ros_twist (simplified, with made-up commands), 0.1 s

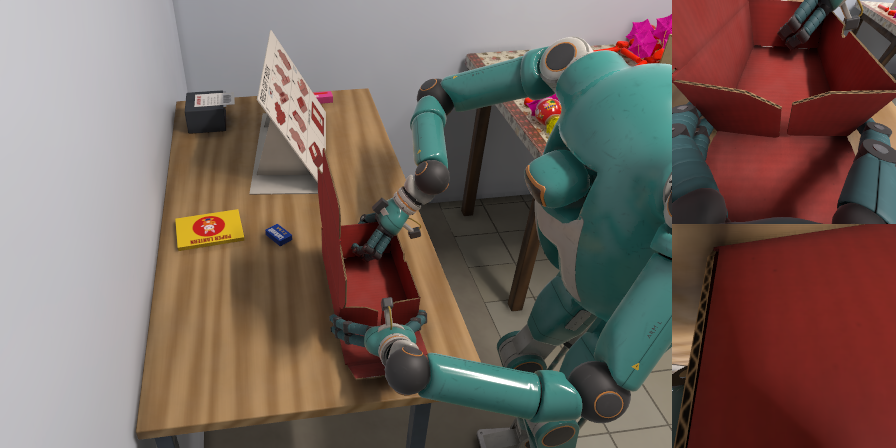R 502 -128 23, 68 5 -73, 1 100 8, 23, tips 0 -30 130, 12 12 129, -12 8 129. L 490 82 26, 2 -89 -45, -100 -2 0, 126, tips 0 86 138, 12 -86 138, -12 -84 140. Base. Camera 674 890 915, -10 -78 -62, -99 13 0

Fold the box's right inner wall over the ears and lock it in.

right_twist: {linear: {x: 0.000, y: 0.000, z: 0.000}, angular: {x: 0.00, y: 0.00, z: 0.00}}
right_gripper: {position: 0.020}
right_thumb: {thumb_x: 0.000, thumb_y: 0.000, thumb_z: 0.000}
right_index: {index_x: 0.000, index_y: 0.000, index_z: 0.000}
right_middle: {middle_x: 0.000, middle_y: 0.000, middle_z: 0.000}
left_twist: {linear: {x: 0.000, y: 0.008, z: 0.001}, angular: {x: 0.00, y: 0.00, z: 0.00}}
left_gripper: {position: 0.126}
left_thumb: {thumb_x: 0.000, thumb_y: 0.000, thumb_z: 0.000}
left_index: {index_x: 0.000, index_y: -0.014, index_z: -0.002}
left_middle: {middle_x: 0.000, middle_y: 0.015, middle_z: 0.010}
cmd_vel: {linear: {x: 0.000, y: 0.000}, angular: {z: 0.00}}
